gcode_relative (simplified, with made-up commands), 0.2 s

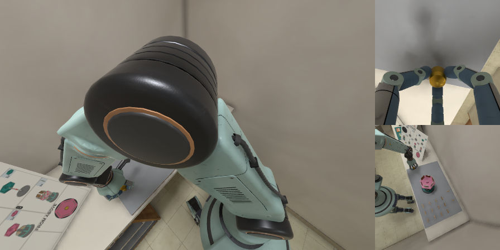R 255 371 915, 0 1 -100, -100 -9 0, 23, tips 0 -19 147, 17 10 146, -17 10 147. Base. Camera 38 176 1498, 52 -27 -81, -46 -89 0

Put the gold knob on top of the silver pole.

G91 G1 X21.8 Y-32.1 Z32.8 A0.0 B0.0 C0.0 S8.2
